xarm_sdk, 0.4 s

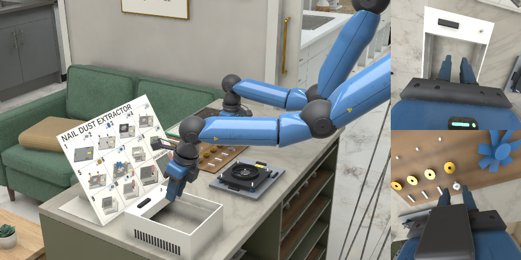R 456 -453 55, 0 0 -100, -74 -68 0, 32. L 717 34 130, 23 -20 -95, -64 -77 1, 24. Base. Camera 803 1247 864, -11 -91 -40, -99 13 -2
right.set_servo_cartesian([455.5, -453.1, 55.2, 180.0, 0.3, -47.3])
right.set_gripper_position(290)
left.set_servo_cartesian([716.6, 34.2, 130.5, 179.7, -18.0, -39.7])
left.set_gripper_position(216)
base.move(0.0, 0.0, 0.0)

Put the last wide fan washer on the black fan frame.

right.set_servo_cartesian([453.3, -452.6, 28.9, 180.0, 0.3, -47.3])
left.set_servo_cartesian([716.5, 34.3, 130.5, 179.7, -18.0, -39.7])
